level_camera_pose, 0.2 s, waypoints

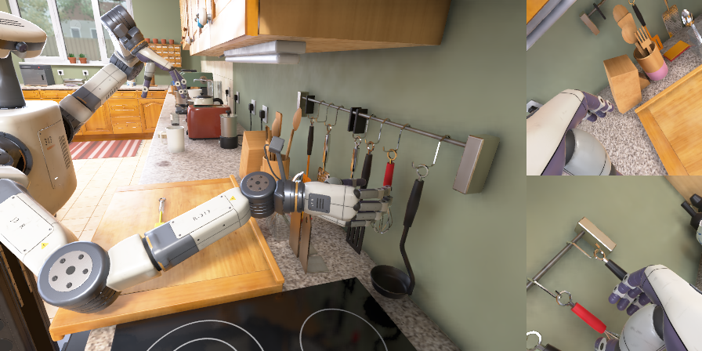R 220 218 496, 88 0 48, 48 -7 -88, 44, tips 15 16 125, 20 76 125, 3 75 125, -13 74 122, -29 75 110. L -311 101 914, 0 100 0, -96 0 -28, 96, tips 15 12 123, 21 -106 124, 4 -106 125, -13 -107 122, -28 -104 102. Base. Camera 439, 1 37 93, 100 -3 0
R555555374588500548548493412044t500500500i500500500m500500500r500500500l500500500 L422525479500600500404500472096t500500500i500500500m500500500r500500500l500500500 B500500500

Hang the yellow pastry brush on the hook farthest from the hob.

R535553372584521550552491415049t500498500i501503500m500504500r500504499l500505500 L422525478500600500404500472096
